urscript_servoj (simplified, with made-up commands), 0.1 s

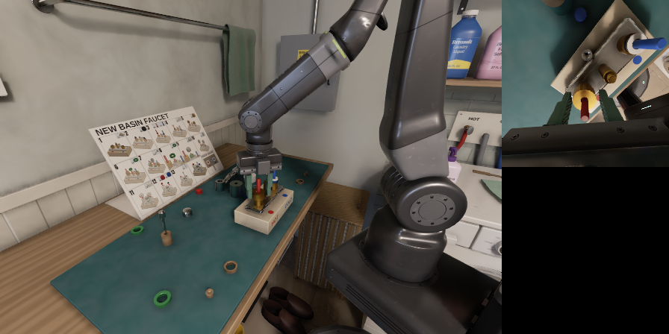R joints -44 22 109 0 49 -117, 359 198 106, 0 0 -100, -32 -95 0, 43. Torso joints 485. Base. Camera -89 521 441, 76 -50 -42, -55 -83 0
servoj([-0.7696, 0.3796, 1.9047, -0.0047, 0.8594, -2.0412])
rq_move(155)
set_torso([0.485])
set_base([0.000, 0.000, 0.0000])

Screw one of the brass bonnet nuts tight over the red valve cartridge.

servoj([-0.7711, 0.3788, 1.9036, -0.0063, 0.8600, -2.5185])
